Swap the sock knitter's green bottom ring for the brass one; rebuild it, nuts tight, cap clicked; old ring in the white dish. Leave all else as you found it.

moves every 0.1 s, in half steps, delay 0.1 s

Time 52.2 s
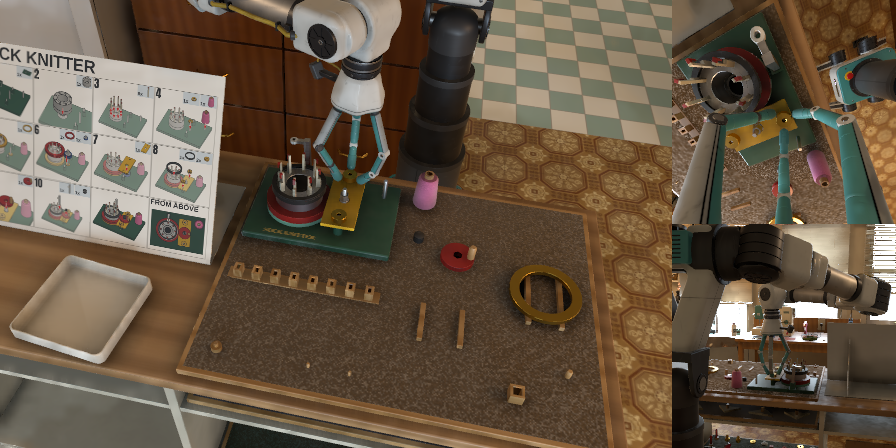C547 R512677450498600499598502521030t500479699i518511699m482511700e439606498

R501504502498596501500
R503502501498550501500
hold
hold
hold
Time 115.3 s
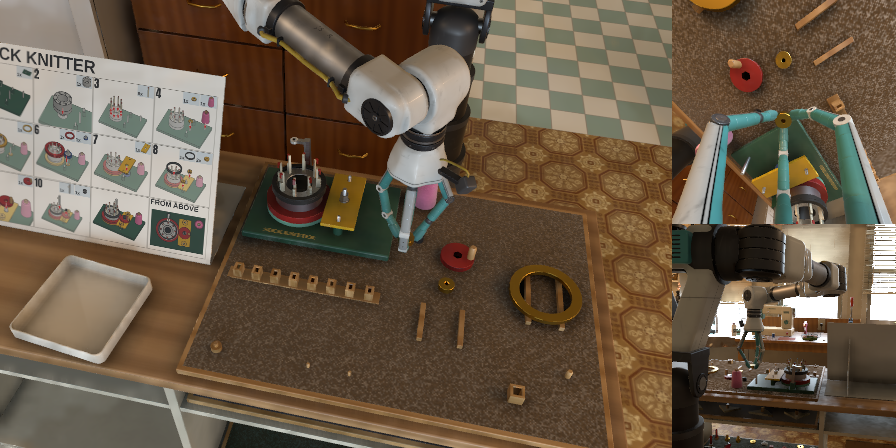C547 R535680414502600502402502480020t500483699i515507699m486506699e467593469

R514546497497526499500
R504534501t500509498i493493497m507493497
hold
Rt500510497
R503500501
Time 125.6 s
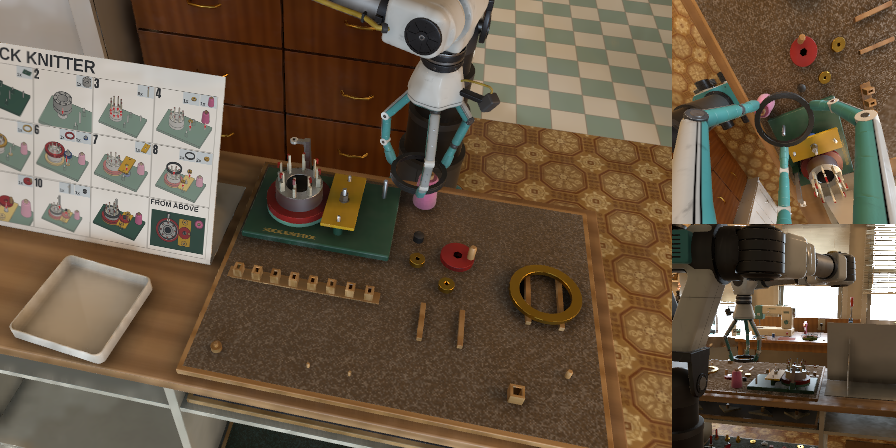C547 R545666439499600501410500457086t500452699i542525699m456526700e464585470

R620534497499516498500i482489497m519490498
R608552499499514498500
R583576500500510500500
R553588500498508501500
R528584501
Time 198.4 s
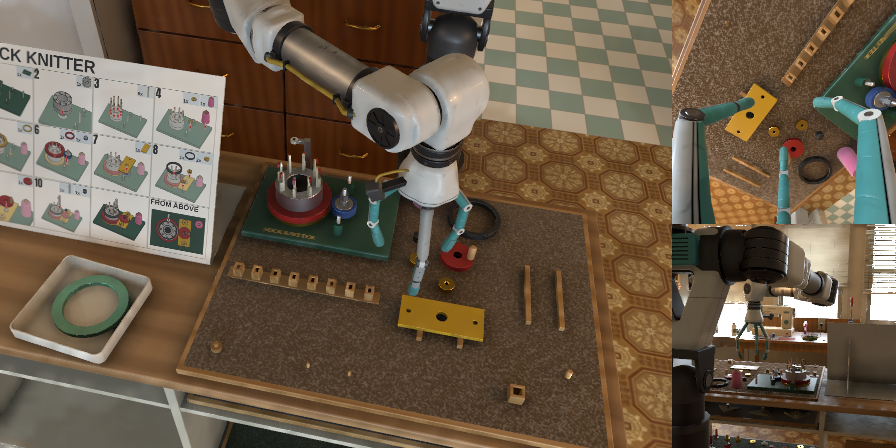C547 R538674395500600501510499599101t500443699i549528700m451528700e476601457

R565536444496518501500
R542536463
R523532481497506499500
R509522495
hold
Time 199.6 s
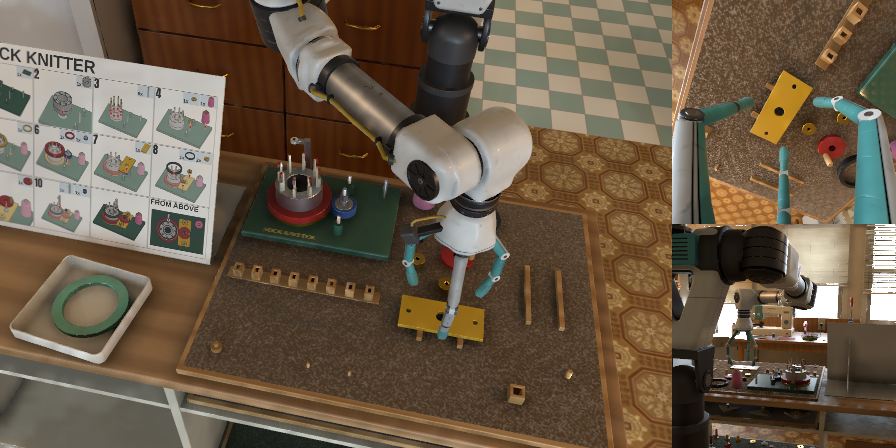C547 R547682387500600500519500598101t500443699i549528700m451528700e488604453

R500534500
R502530499
R503520501
hold
hold
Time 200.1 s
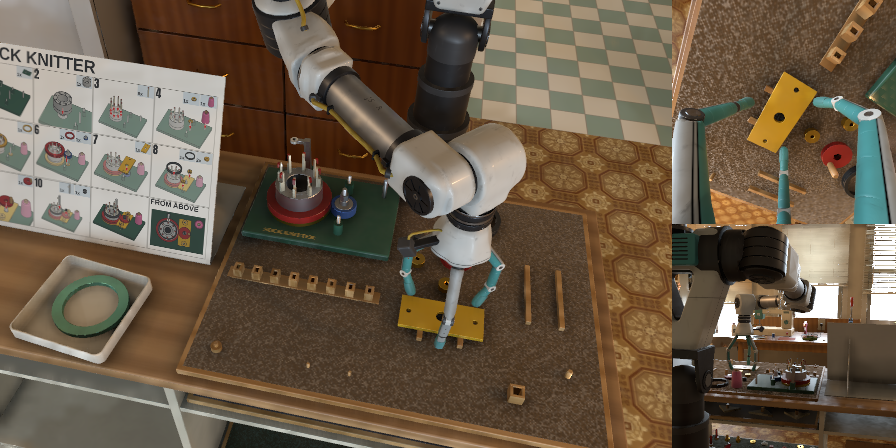C547 R547688386500600500518500598101t500443699i549528700m451528700e489606454

hold
Rt500513500i491495500m509495500
Rt500514500
Rt500513500
Rt500511500i497498499
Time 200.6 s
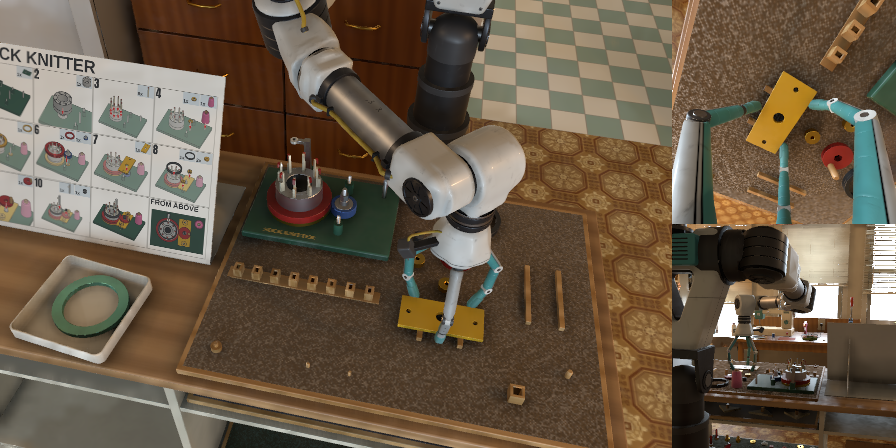C547 R547689386500600500518500598081t500456700i542524700m458524700e489607454

Rt500510500
Rt500510500i498498499m501498499
Ri498496499m502496499
Ri497493500m502493499
Ri497491500m503491499
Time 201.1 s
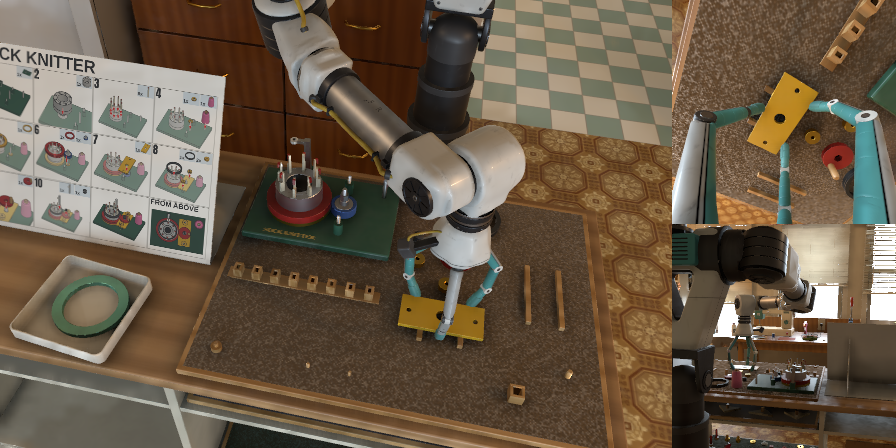C547 R547689386500600500519500598078t500461701i541526699m459525699e489607454

Ri497489501m503490500
Ri497488500m504489500
hold
hold
hold
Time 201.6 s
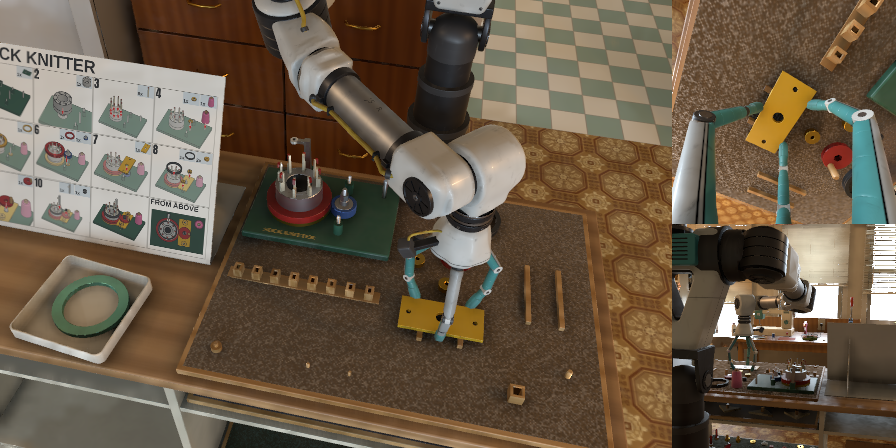C547 R547689386500600500519500598077t500458701i541522700m460522700e489607454

R501488502
R499476504501496502500
R489462517500486500500
R478456534500472500500
R459458556500452500500
R445462576500436500500
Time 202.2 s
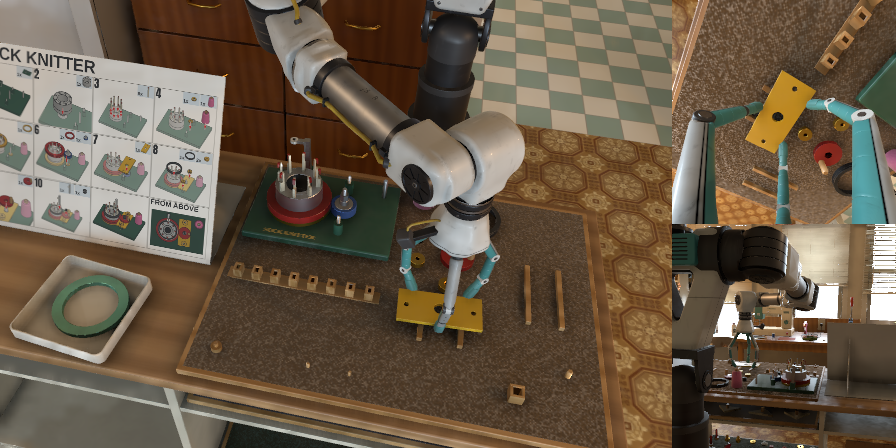C547 R544683390500600500508500600077t500457701i541521700m460522700e481604456

R435468590500424500500
R431468596502420499500
R429470596503418501500
R429470596503418501500
R431470597503416501500
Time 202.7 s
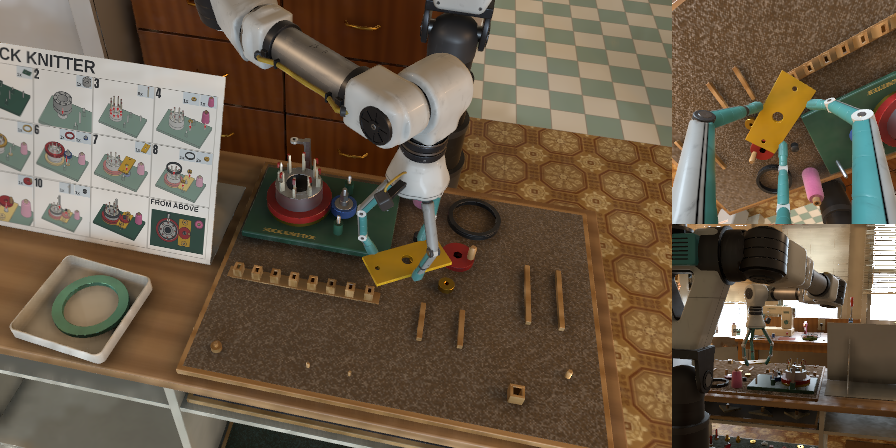C547 R531677407500600499457501590077t500457701i541521700m460522700e462601465

R430468596503416501500
R431468596503418501500
R432470595502420499500
R438478586502428499500
R448488572502438499500
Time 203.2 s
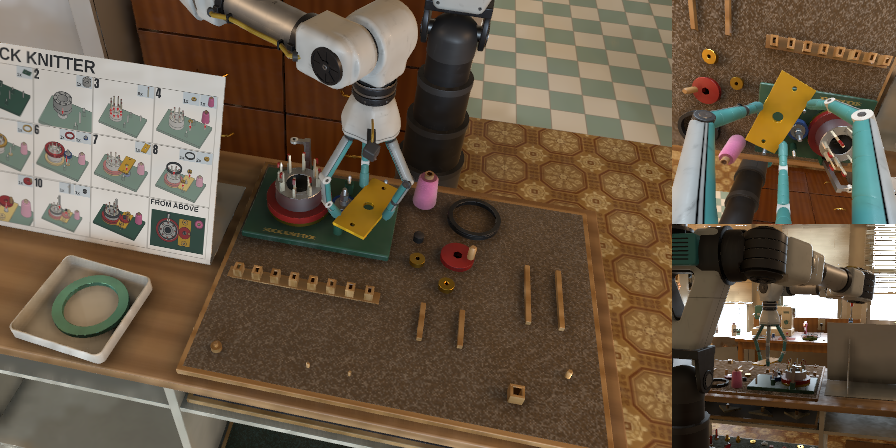C547 R515670428500600499412500548077t500457701i541521700m460522700e443596481

R467504548503458501500
R484516527503476501500
R495516510
hold
hold
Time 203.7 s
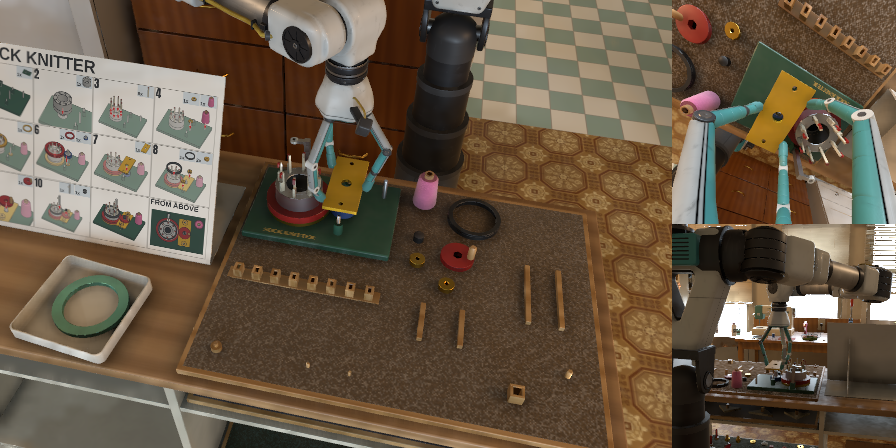C547 R507671438500600500402500519077t500457701i541521700m460522700e436596490

hold
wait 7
R504496501
hold
hold
hold
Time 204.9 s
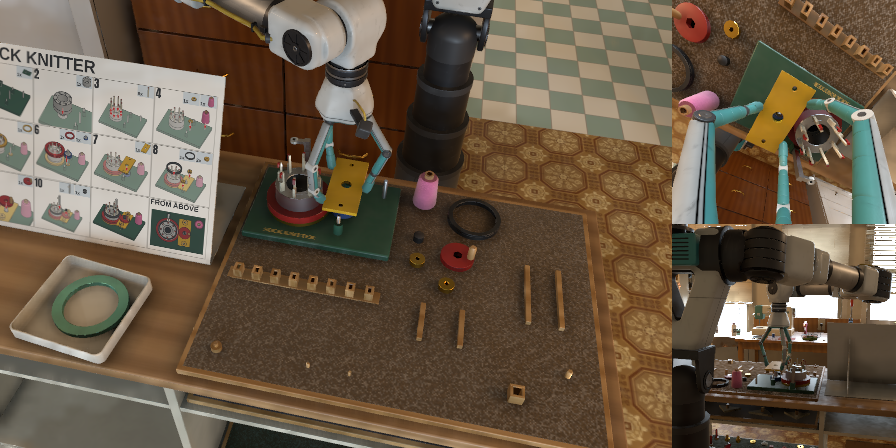C547 R507672438500600501402500519077t500457701i541521700m460522700e436596490

hold
R501498502499500498500
R498500501
hold
R501502502
R503504501
R503508501
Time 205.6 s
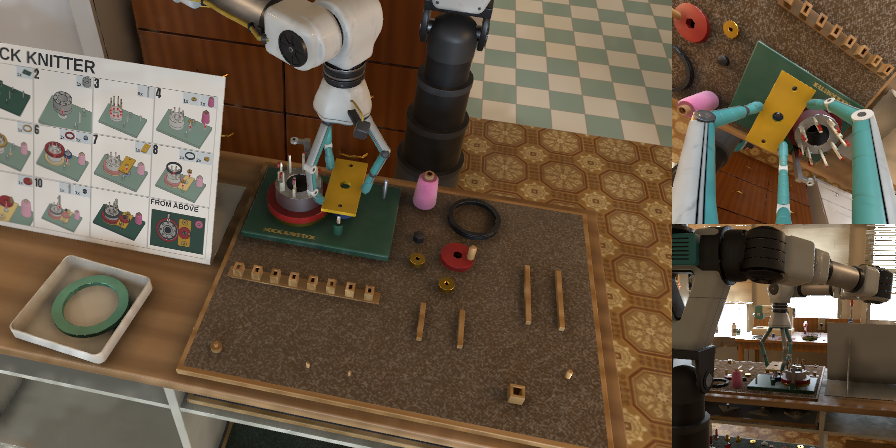C547 R507672438501600500402501519077t500457701i541521700m460522700e435596491

R503508501
R503510501
R503510501
R503510501
R503508501
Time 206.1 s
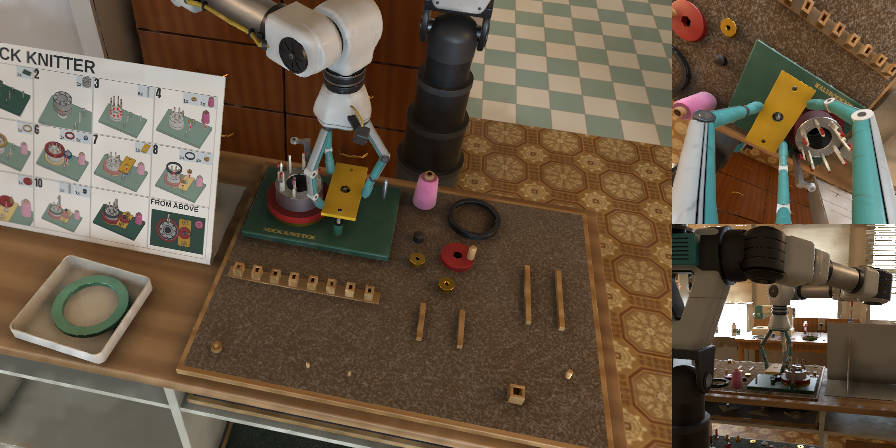C547 R507675438501600500402501519077t500457701i541521700m460522700e436597491

R503508501
R503510503
R503510503
R503510501
R503508501
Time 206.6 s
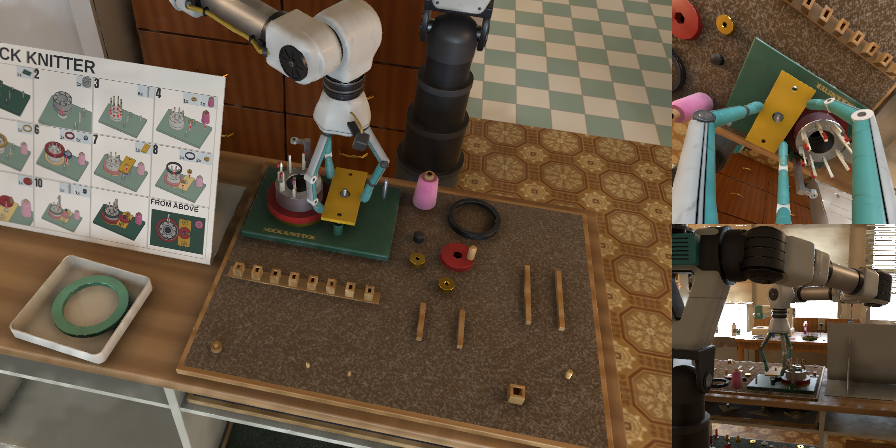C547 R507678438501600501402501519077t500457701i541521700m460522700e436599491

R503510501
R503510501
R503510501
R503496501
hold
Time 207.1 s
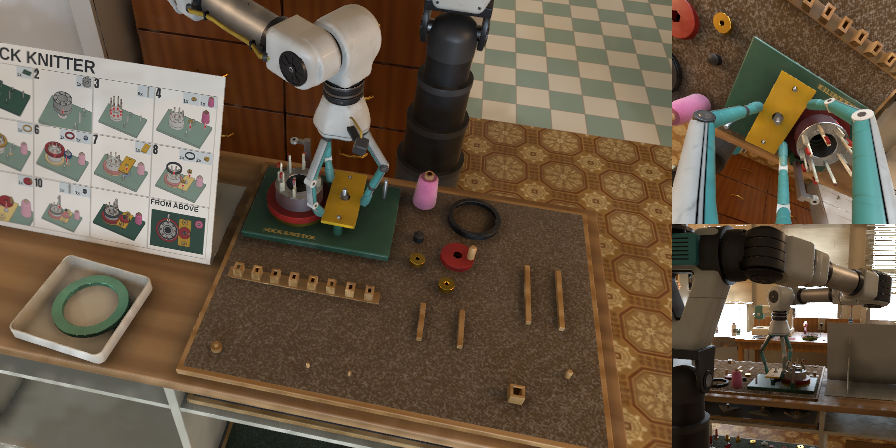C547 R507680438501600500402501519077t500457701i541521700m460522700e436599491

hold
hold
hold
hold
R503488501
R503478501
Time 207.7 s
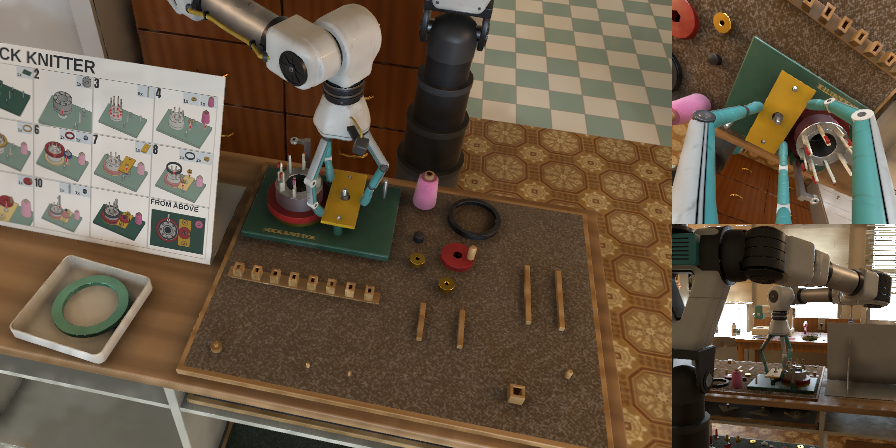C547 R507679438501600500402501519077t500457701i541521700m460521700e436599491

R503470501
R503468503
R503470503
R501474502
R501482502
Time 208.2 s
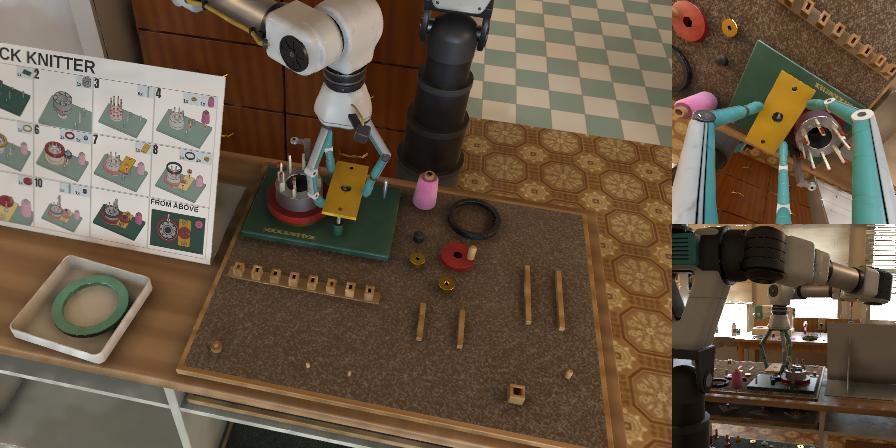C547 R507673438501600500402501519077t500457701i541521700m460521700e435597491

hold
R503494501
hold
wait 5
R503498501499502498500
R501498504497502497500
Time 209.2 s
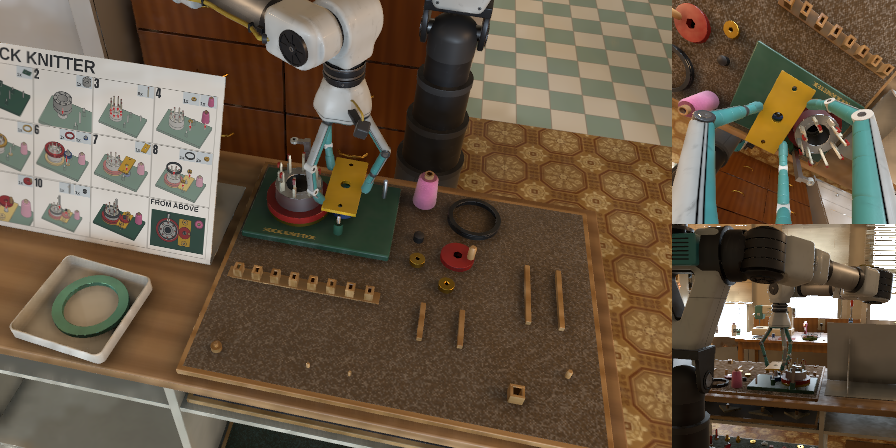C547 R507672438501600500402501519077t500457701i541521700m460521700e435596491

R499498504496500495500
R499500504
R501504502499500498500
R503506501
R503508501
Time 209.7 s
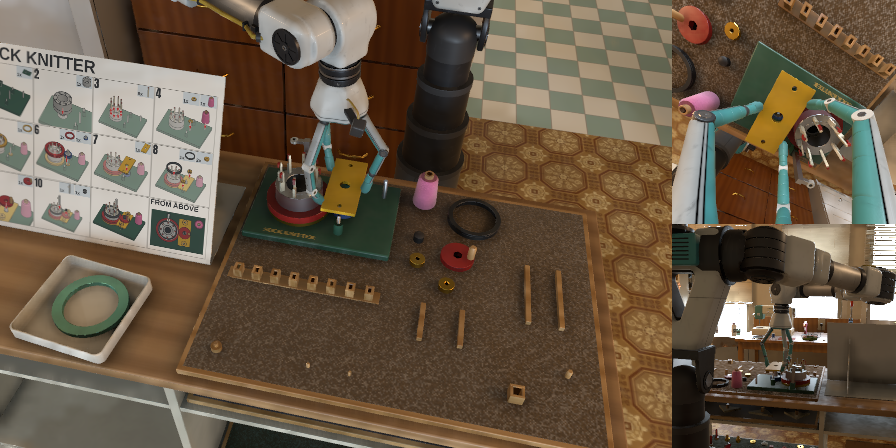C547 R507673438504600499402504519077t500457701i541521700m460521700e434597493

R503510501
R503510501
R503510501
R503510501
R503510501
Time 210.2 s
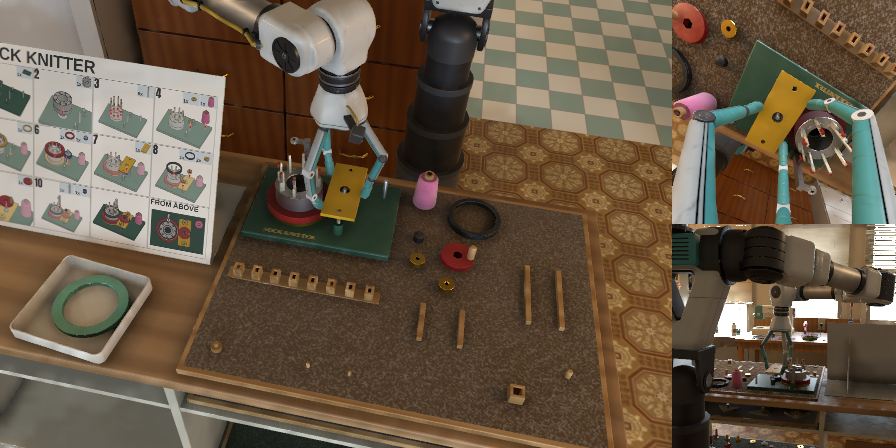C547 R507676438504600499402504519077t500457701i541521700m460521700e434598493

R503510501
R503508501
R503508503
R503510503
R503510501
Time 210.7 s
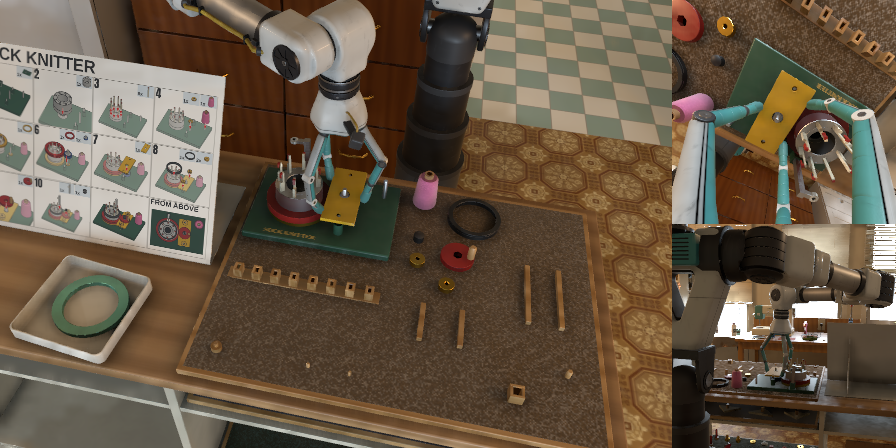C547 R507678438504600499402504519077t500457701i541521700m460521700e434599493

R503510501
R503510501
R503510501
R503508501
hold
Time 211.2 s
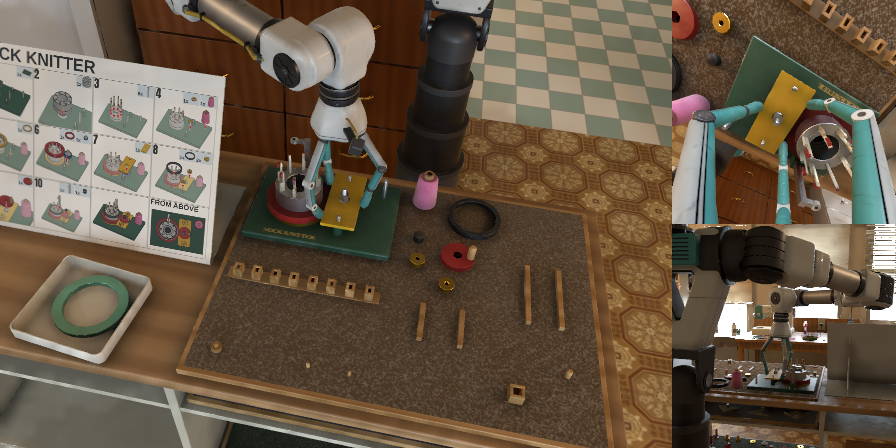C547 R507681438504600499402504519077t500457701i541521700m460521700e435600493

hold
Rt500508499i500502500m499502500
R503498501t500503500i500501500m500501500
Rt500499500i501499500
R501496502t500498500i501498500m499499500
R503494501t500497500i502499500m498499500
R503490501t500497500i503500500m497500500
Rt500493500i505503500m495502500
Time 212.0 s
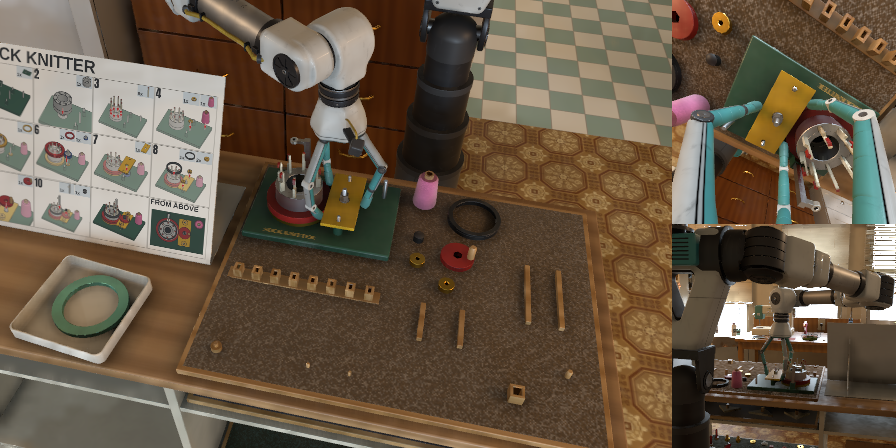C547 R507681438504600499402504520081t500454701i542522700m458523700e435600493

Rt500489499i509506500m491505500
Rt500490499i507506500m492506500
Rt500495499i503503500m496503500
Rm500501500
R503496501t500499500i501501500m500501500
R507484502
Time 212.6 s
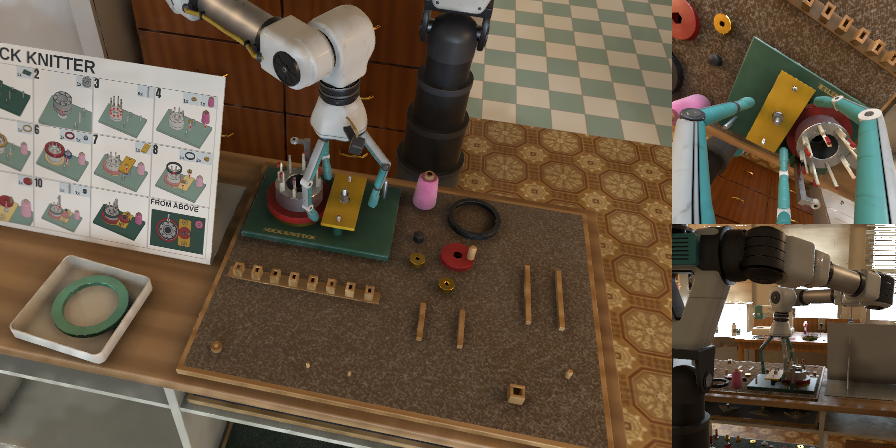C547 R507680438504600499402504519103t500442700i550529700m450529700e435600493

R513472502500498500500
R537466502501492502500
R560468502501486502500
R590472501499480503500
R609474501499476503500
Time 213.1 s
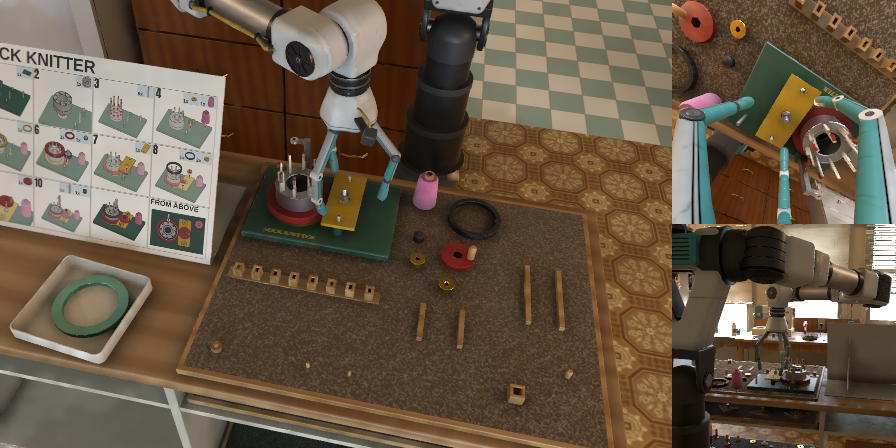C547 R512676438503600499401503516104t500442700i551529700m450529700e437599489

R620476503499472503500e569496420
R622476502501472502500
R622476502501472502500
R622476502501472502500
R624478502501472502500
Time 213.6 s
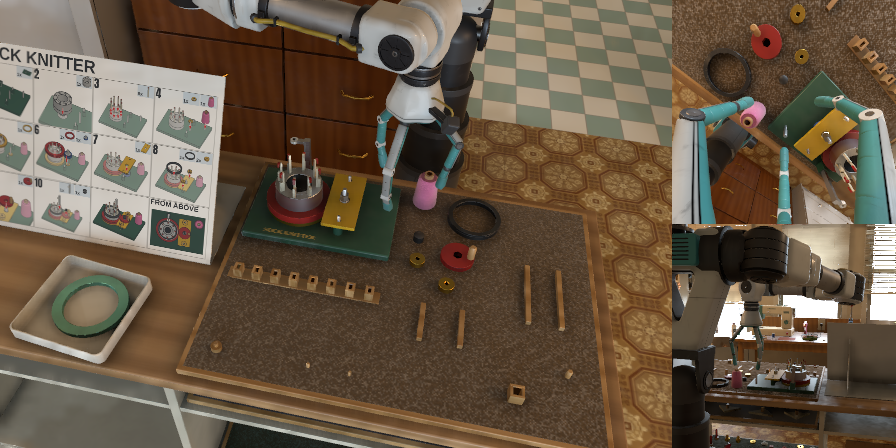C547 R536670438502600500400501496104t500442700i551529700m450529700e453598471

R622484502501472502500
R616508502500474500500
R603534503498476501500
R573562503498482501500
R544574503
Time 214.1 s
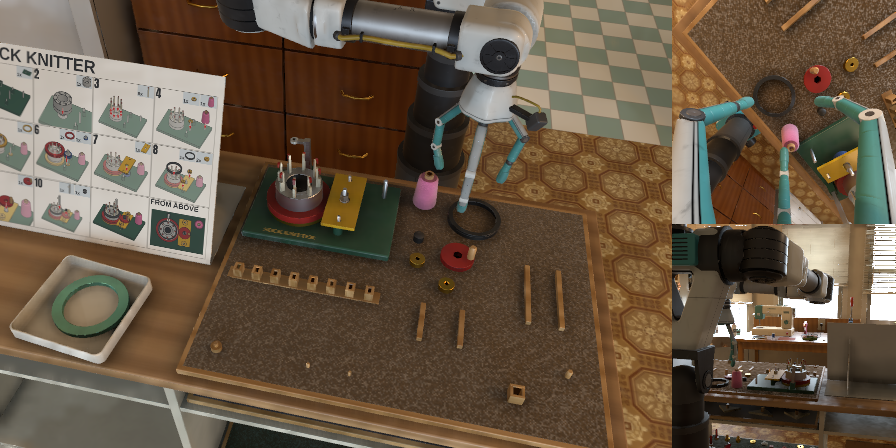C547 R564672438500600500404500474104t500442700i551529700m450529700e479601456

R520568501
R507550502499498498500
R503526501
hold
hold
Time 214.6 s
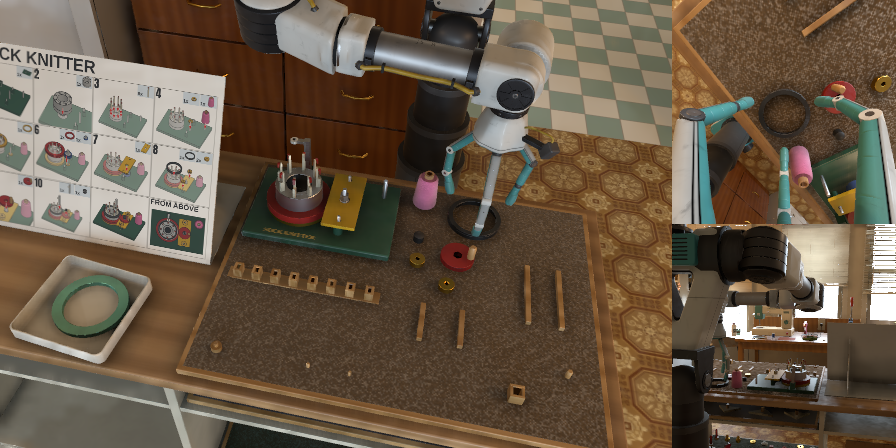C547 R567683438500600500404500470104t500442700i551529700m450529700e481606456

hold
hold
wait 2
R501512502
R501524502
R501532502
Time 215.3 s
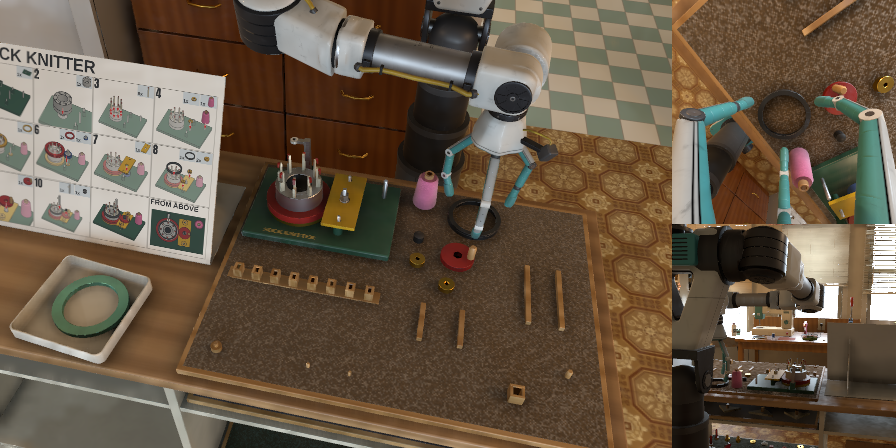C547 R567685438500600500404500470104t500442700i551529700m450529700e481606457

R501530502
R503520503
hold
hold
hold
